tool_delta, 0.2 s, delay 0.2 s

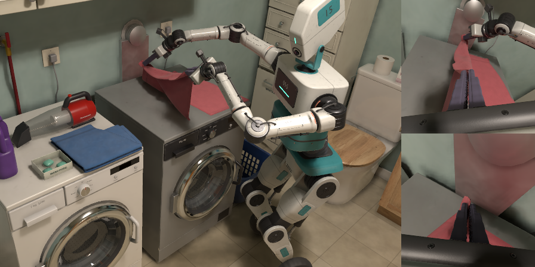R -211 964 2084, -65 71 27, 39 0 92, 5. L 17 843 1759, -43 44 79, 62 -49 62, 4. Base. Camera 1937, 5 56 83, 100 -8 0

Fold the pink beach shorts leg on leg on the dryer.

R495522488499500499498 L480560506496495522496 B500500500
